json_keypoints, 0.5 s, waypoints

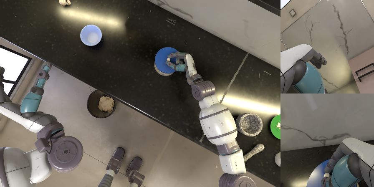R 879 125 132, -13 81 -57, 99 13 -4, 3, tips 21 42 153, 24 75 155, 9 56 79. L 516 463 662, 85 52 -6, 52 -85 10, 119, tips 21 13 152, 30 -130 154, 6 -130 154. Camera 589 143 1158, 5 3 -100, 48 -87 0
{"right": {"points": [894.7, 27.6, 199.7, 867.7, 123.8, 132.3, 890.3, 126.8, 131.3], "thumb": [21.2, 42.4, 153.3], "index": [24.0, 75.3, 155.2], "middle": [8.9, 55.8, 78.8]}, "left": {"points": [413.9, 401.3, 669.7, 552.5, 404.5, 669.1, 480.1, 522.3, 655.7], "thumb": [21.4, 13.5, 151.9], "index": [29.9, -129.6, 153.6], "middle": [5.8, -130.1, 154.5]}}

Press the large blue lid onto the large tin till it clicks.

{"right": {"points": [894.6, 27.2, 206.1, 866.9, 123.4, 138.9, 890.8, 126.5, 137.9], "thumb": [21.8, 41.9, 153.3], "index": [24.0, 76.3, 155.2], "middle": [8.8, 55.7, 79.1]}, "left": {"points": [413.8, 401.4, 669.1, 552.4, 404.6, 668.4, 480.0, 522.5, 655.1]}}
